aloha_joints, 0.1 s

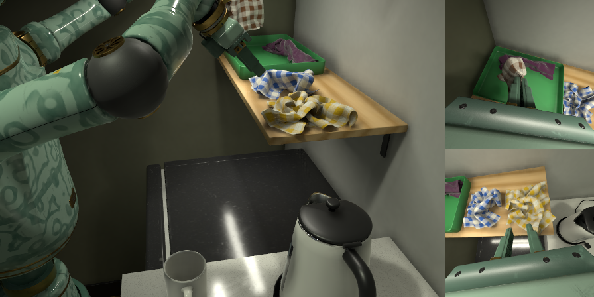R joints 114 22 -83 93 -140 102 33, 565 -53 455, 65 9 -75, 13 -99 -1, 28. L joints 117 43 -76 63 102 -99 -131, 652 391 551, 71 8 -70, 5 -100 -7, 3. Torso joints 406. Base. Camera 348 -768 679, 18 86 -48, 98 -21 -1
[2.036, 0.758, -1.327, 1.094, 1.781, -1.724, -2.295, 0.03, 1.986, 0.389, -1.455, 1.631, -2.441, 1.781, 0.575, 0.26, 0.406, 0.000, 0.000, 0.000]

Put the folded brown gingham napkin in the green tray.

[2.020, 0.691, -1.304, 0.861, 1.721, -1.666, -2.487, 0.05, 1.979, 0.286, -1.460, 1.517, -2.455, 1.756, 0.580, 0.26, 0.406, 0.000, 0.000, 0.000]
